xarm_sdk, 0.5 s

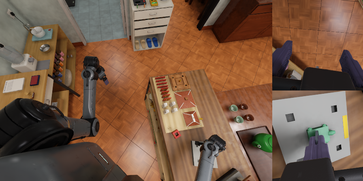R 437 -442 865, -18 -39 -91, -75 -55 38, 4. L 321 479 1028, 0 0 -100, 0 -100 0, 94. Base. Head 41 69. Camera 202 36 1762, 27 24 -93, 65 -76 0
right.set_servo_cartesian([437.3, -442.1, 865.1, 157.4, -11.1, -49.3])
right.set_gripper_position(33)
left.set_servo_cartesian([320.7, 479.3, 1027.8, 180.0, 0.0, 0.0])
left.set_gripper_position(850)
base.move(0.0, 0.0, 0.0)
head.move(40.8, 68.8)

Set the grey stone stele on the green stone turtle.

right.set_servo_cartesian([427.8, -445.8, 864.8, 178.5, -11.6, -53.6])
right.set_gripper_position(2)
left.set_servo_cartesian([320.5, 479.9, 1027.9, 180.0, 0.0, 0.0])
base.move(0.1, -0.1, 0.0)
